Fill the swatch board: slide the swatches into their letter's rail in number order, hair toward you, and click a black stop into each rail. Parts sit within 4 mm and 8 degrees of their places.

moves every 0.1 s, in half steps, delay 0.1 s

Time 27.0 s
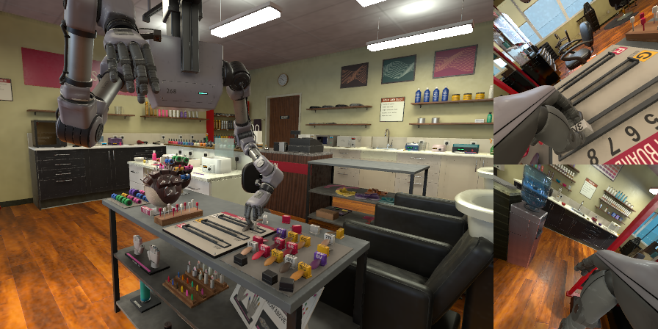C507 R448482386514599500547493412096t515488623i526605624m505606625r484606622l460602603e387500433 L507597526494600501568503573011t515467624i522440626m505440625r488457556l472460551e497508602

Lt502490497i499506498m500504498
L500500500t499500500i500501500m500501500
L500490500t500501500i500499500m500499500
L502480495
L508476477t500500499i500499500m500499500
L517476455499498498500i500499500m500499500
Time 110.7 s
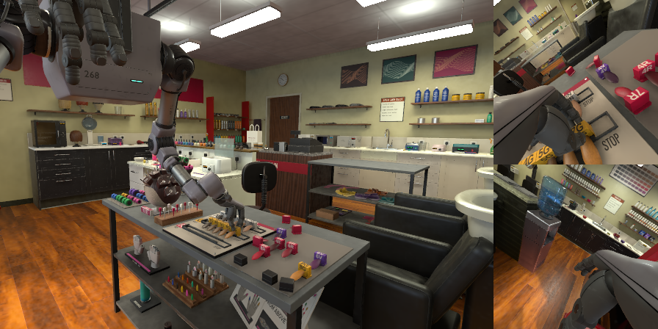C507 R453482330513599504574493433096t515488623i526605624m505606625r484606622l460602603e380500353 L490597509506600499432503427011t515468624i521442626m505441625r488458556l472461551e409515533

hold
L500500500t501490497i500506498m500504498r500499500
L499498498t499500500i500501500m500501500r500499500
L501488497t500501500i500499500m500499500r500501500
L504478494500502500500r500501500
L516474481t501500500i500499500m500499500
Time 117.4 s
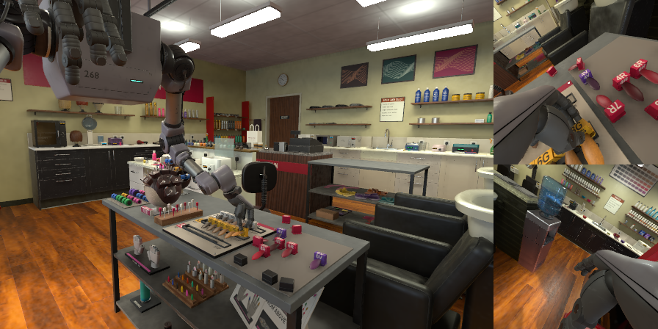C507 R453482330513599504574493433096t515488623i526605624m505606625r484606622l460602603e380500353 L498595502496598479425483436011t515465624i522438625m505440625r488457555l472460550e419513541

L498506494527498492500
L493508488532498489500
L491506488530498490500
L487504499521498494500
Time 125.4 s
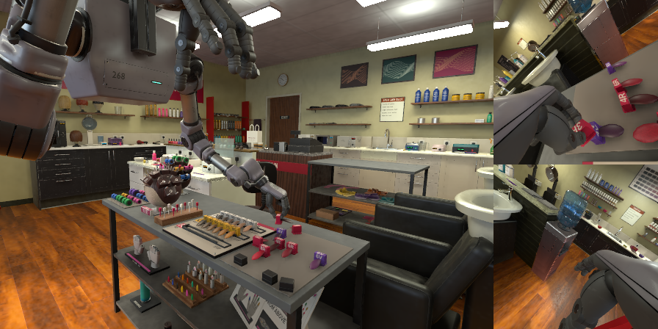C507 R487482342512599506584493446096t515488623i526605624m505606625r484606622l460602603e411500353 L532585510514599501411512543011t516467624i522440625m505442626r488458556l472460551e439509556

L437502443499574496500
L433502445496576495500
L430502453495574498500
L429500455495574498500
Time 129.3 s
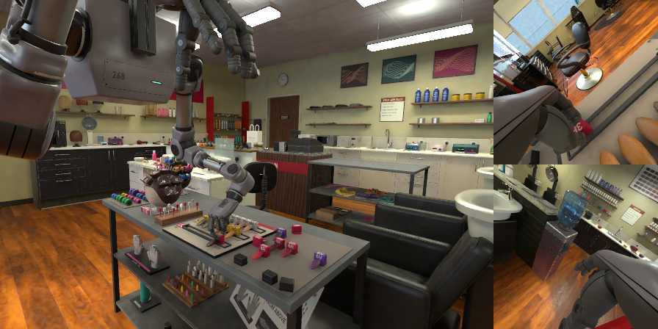C507 R487482342512599506584493446096t515488623i526605624m505606625r484606622l460602603e411500353 L474597489501600495577503563011t515468625i522440625m505442625r488457556l472460551e432519540

L489500511
hold
hold
hold
hold
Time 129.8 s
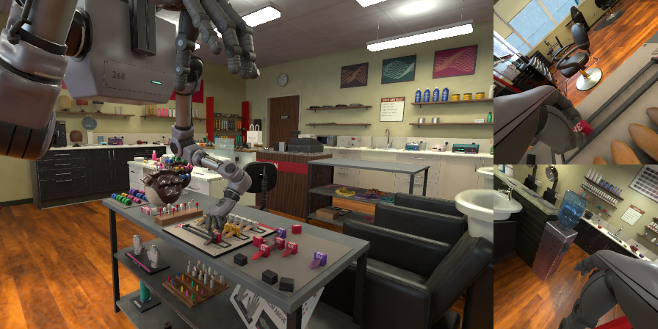C507 R487482342512599506584493446096t515488623i526605624m505606625r484606622l460602603e411500353 L472597491501600495577503563011t515468625i522440625m505442625r488457556l472460551e430517543

hold
L498502501
L497502499
hold
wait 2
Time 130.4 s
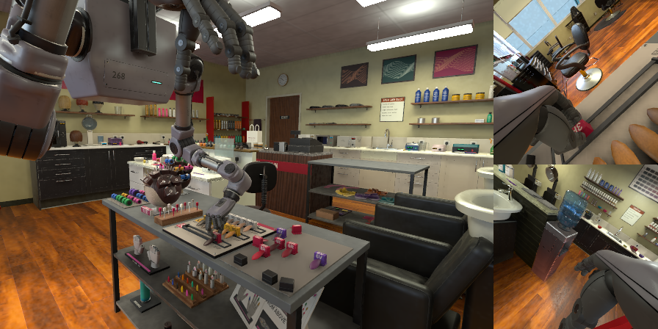C507 R487482342512599506584493446096t515488623i526605624m505606625r484606622l460602603e411500353 L472597491501600495577503563011t515468625i522440625m505442625r488457556l472460551e430517543

Lt501490497i500504499m500506498
L500498500t499500500i500501500m500501500
L500488500t500501500i500499500m500499500
L506480500
L525476499t500500499i500499500m500499500
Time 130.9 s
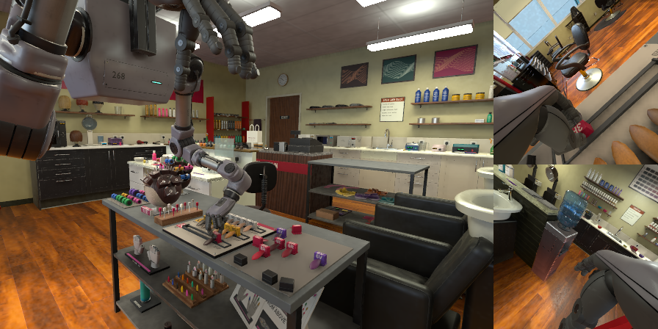C507 R487482342512599506584493446096t515488623i526605624m505606625r484606622l460602603e411500353 L472596491500600495577503563014t515470625i522440625m505441626r488457556l472460551e430517543

L549476494t500501500i500499500
L580484490503498501500t500505500i500495500m500495500
L598496487t500507500i501492500m500491499r500502505l500501504
L608500485502498499500t500506500i501492500m500490500r500501505
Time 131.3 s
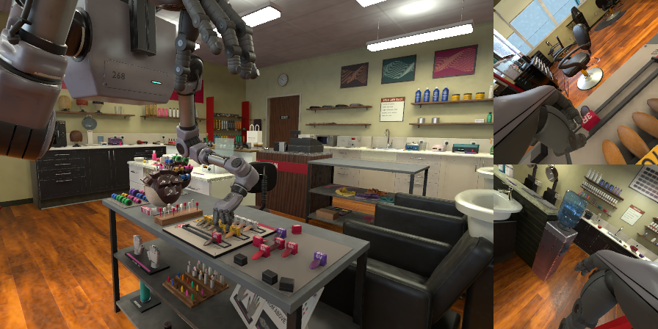C507 R486483343512599506584493446096t515488623i526605624m505606625r484606622l460602603e411500353 L482592490500600496577503564017t515471625i522438625m505439626r488457556l472460551e439517544

L608500485504498499500m500493500r500501505l500501504
L608498485r500501505l500501504
L608500485503498501500r500501505l500501504
L609500487504498500500r500501504l500501504
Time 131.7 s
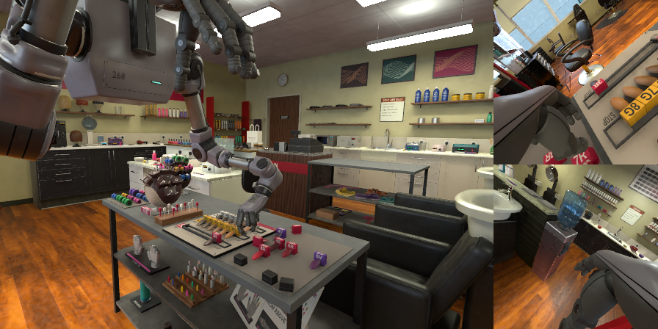C507 R487482342512599506584493446096t515488623i526605624m505606625r484606622l460602603e411500353 L505592487500600497576502565032t515476625i523430625m505430626r488459562l473461555e458521535

L603500487504498499500
L584502488l500501501
L557506492502498499500
L533512496
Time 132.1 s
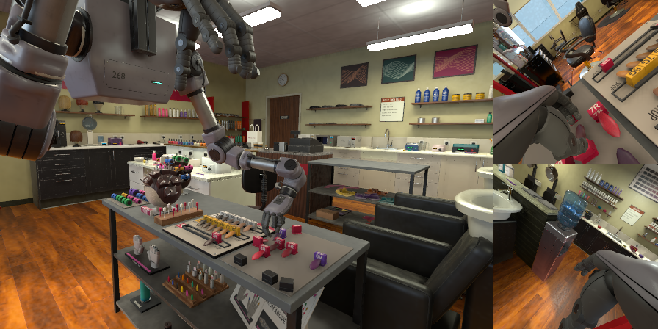C507 R487482342512599506584493446096t515488623i526605624m505606625r484606622l460602603e411500353 L527592484500600499575501566032t515477625i523430625m505429626r489460566l473462559e475520523

L514514499
L502510499
L500506500
hold
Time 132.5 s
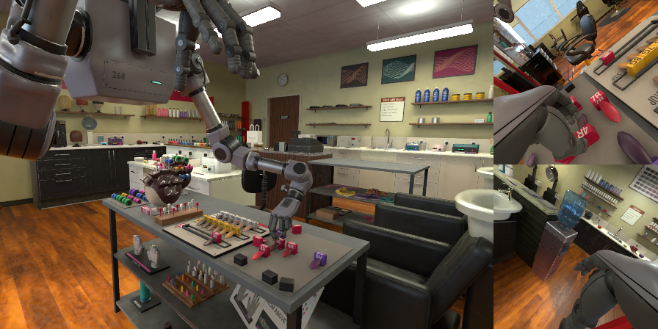C507 R487482342512599506584493446096t515488623i526605624m505606625r484606622l460602603e411500353 L531594484500600500575500567032t515477625i523430625m505429626r489460566l473463559e480519518

hold
hold
hold
L500512500t500495500i500504500m500504500
L502524499t500494500i500505500m500505500
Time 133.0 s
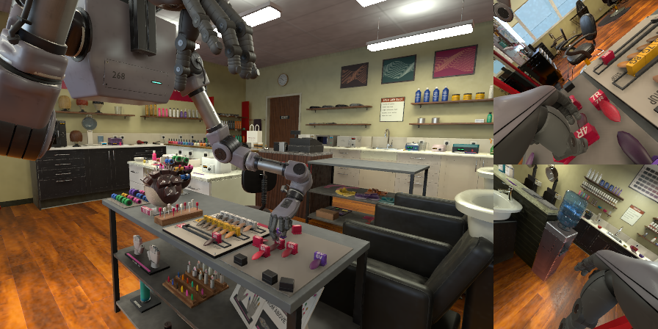C507 R487482342512599506584493446096t515488623i526605624m505606625r484606622l460602603e411500353 L531595484500600500575500567032t515477625i523430625m505429626r489460566l473463559e480519517

L502522499t500494500i500505500m500505500
L500512500t500494500i499505500m500506500
Lt500495500i499505500m500506500
L500502500t500495500i499505500m500506500
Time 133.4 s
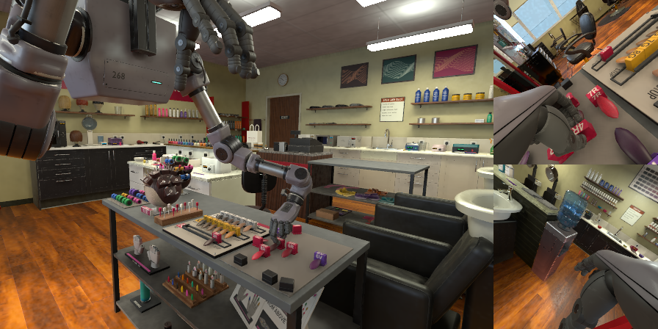C507 R487482342512599506584493446096t515488623i526605624m505606625r484606622l460602603e411500353 L531599484500600500575500567020t515470625i522435625m505435626r489460566l473463559e481519515

Lt500494500i499506500m500506500
Lt500499500i500504500m500501500
Lt501491497i500504499m500504498
L500498500t502483494i499507497m500507496r500500497l500500498
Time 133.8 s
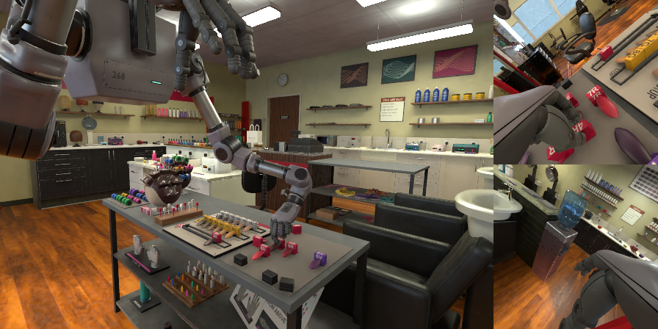C507 R487482342512599506584493446096t515488623i526605624m505606625r484606622l460602603e411500353 L531599484500600500575500566014t515468626i522440626m505440626r489460566l473463559e481519515

L500486500t502477491i499509496m500510495
L494470500i499510496r500500497l500500497
L477454502496500501500i499511496m500511495r500500497
L454446503493500503500t502479493i499512496l500500498
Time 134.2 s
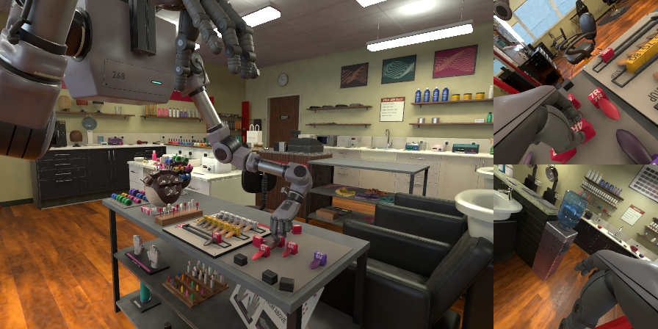C507 R487482342512599506584493446096t515488623i526605624m505606625r484606622l460602603e411500353 L531596484500600500575500567011t515466624i522439626m505440626r489460563l473463557e480519517

L427456505489500504500r500500497l500500498
L405470503485498506500
L396486504483498507500i499511496r500499497l500499498
L394496503483498507500
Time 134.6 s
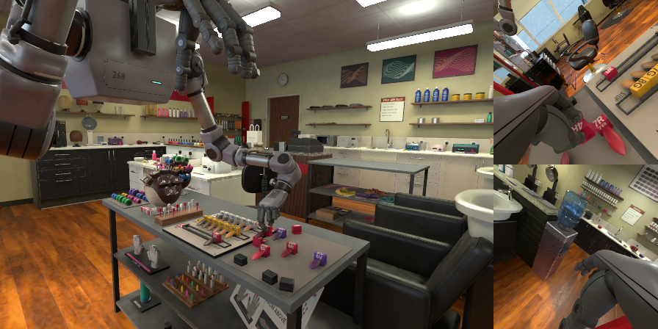C507 R487482342512599506584493446096t515488623i526605624m505606625r484606622l460602603e411500353 L517586484498600493574506567011t515466625i522440625m505440625r489460559l473463555e468519533

L396502504484498508500r500499498l500499498
L395506505482498509500
L405516505483498507500r500499499l500499498
L420526504487498505500
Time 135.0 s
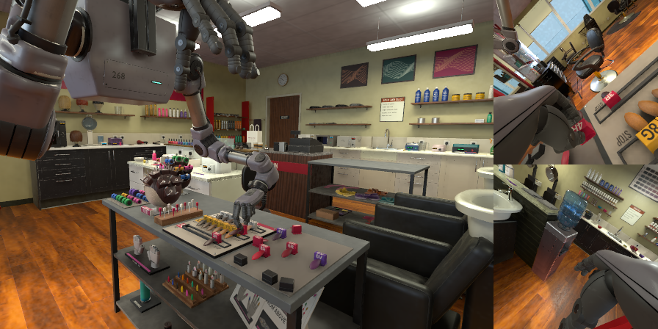C507 R487482342512599506584493446096t515488623i526605624m505606625r484606622l460602603e411500353 L494586485493598481573518566011t515466625i522440625m505440625r488458557l473461553e453516547

L444530500491498504500
L466528501
L483518500498500501500
L496510500
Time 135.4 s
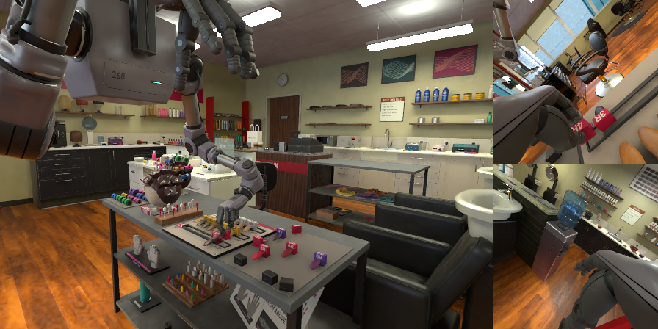C507 R487482342512599506584493446096t515488623i526605624m505606625r484606622l460602603e411500353 L481592485491596474571524566011t515466625i522440625m505440625r488458556l472461551e444515548

L503504501
hold
hold
hold
L502508499500502500500
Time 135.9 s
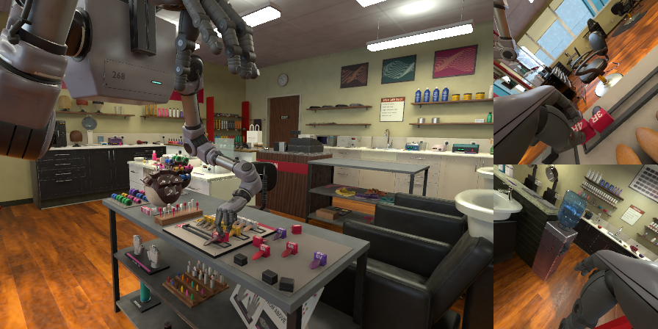C507 R487482342512599506584493446096t515488623i526605624m505606625r484606622l460602603e411500353 L480593485491596474571525566011t515466625i522440625m505440625r488458556l472461551e444516548

L503516501
L502512506501502502500
L502506510503500501500
L501504504514500497500
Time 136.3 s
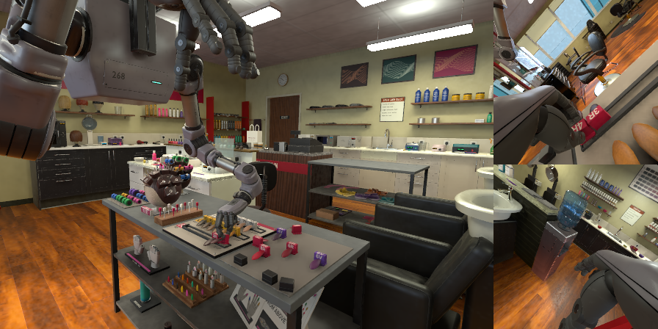C507 R487482342512599506584493446096t515488623i526605624m505606625r484606622l460602603e411500353 L480595485490596474572525565011t515466625i522440625m505440625r488458556l472461551e444517546

L497506493527498492500
L495508487534498489500
L491506488532498489500
L487502499521500494500
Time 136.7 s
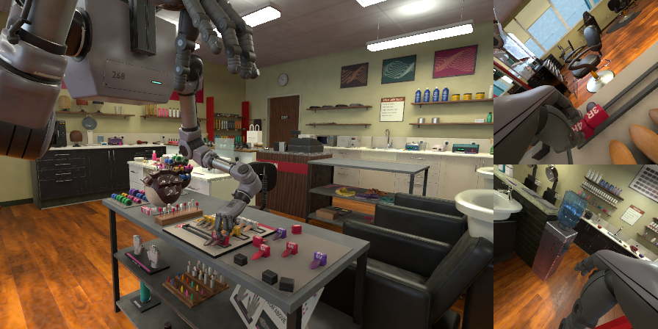C507 R487482342512599506584493446096t515488623i526605624m505606625r484606622l460602603e411500353 L480597485495599489572511568011t514466625i522440625m505440625r488458556l472461551e439519540

L481500512
L477500524
L475500525
L477500522
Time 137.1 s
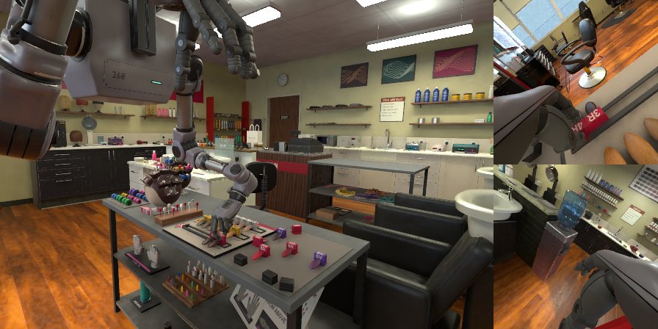C507 R487482343512599506584493446096t515488623i526605624m505606625r484606622l460602603e411500353 L477597487498600499572502569011t514466625i522440625m505440625r488458556l472461551e433520538

L481500518
L489500511
hold
hold
